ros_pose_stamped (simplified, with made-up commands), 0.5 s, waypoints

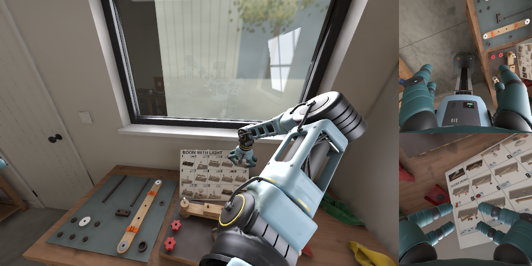R 154 -703 1050, 6 -23 -97, 100 1 6, 36, tips 18 -26 111, 19 26 111, -19 26 111, -19 -26 111. L 446 -21 1403, 0 0 -100, 0 -100 0, 112, tips 19 66 131, 19 -66 131, -19 -66 131, -19 66 131. Base. Camera 92 -86 1524, 41 -80 -44, -89 -46 0
right_pose: {position: {x: 0.1537, y: -0.7035, z: 1.0499}, orientation: {x: 0.702, y: 0.702, z: -0.063, w: 0.103}}
right_gripper: {position: 0.0363}
right_thumb: {thumb_x: 0.0184, thumb_y: -0.0260, thumb_z: 0.1108}
right_index: {index_x: 0.0186, index_y: 0.0265, index_z: 0.1108}
right_middle: {middle_x: -0.0186, middle_y: 0.0265, middle_z: 0.1108}
right_ring: {ring_x: -0.0186, ring_y: -0.0263, ring_z: 0.1106}
left_pose: {position: {x: 0.4456, y: -0.0214, z: 1.4027}, orientation: {x: -1.000, y: 0.000, z: 0.000, w: 0.001}}
left_gripper: {position: 0.1117}
left_thumb: {thumb_x: 0.0186, thumb_y: 0.0661, thumb_z: 0.1310}
left_index: {index_x: 0.0186, index_y: -0.0661, index_z: 0.1310}
left_middle: {middle_x: -0.0186, middle_y: -0.0661, middle_z: 0.1310}
left_ring: {ring_x: -0.0186, ring_y: 0.0661, ring_z: 0.1310}
base: {forward: 0.0000, left: 0.0000, turn_left: 0.000}

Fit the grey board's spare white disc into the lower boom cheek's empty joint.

right_pose: {position: {x: 0.1550, y: -0.7033, z: 1.0498}, orientation: {x: 0.702, y: 0.702, z: -0.063, w: 0.102}}
right_thumb: {thumb_x: 0.0184, thumb_y: -0.0262, thumb_z: 0.1108}
right_index: {index_x: 0.0186, index_y: 0.0270, index_z: 0.1113}
right_middle: {middle_x: -0.0186, middle_y: 0.0269, middle_z: 0.1109}
right_ring: {ring_x: -0.0186, ring_y: -0.0274, ring_z: 0.1113}
left_pose: {position: {x: 0.4472, y: -0.0212, z: 1.4021}, orientation: {x: -1.000, y: 0.000, z: 0.000, w: 0.001}}
base: {forward: 0.1257, left: 0.0484, turn_left: 0.071}
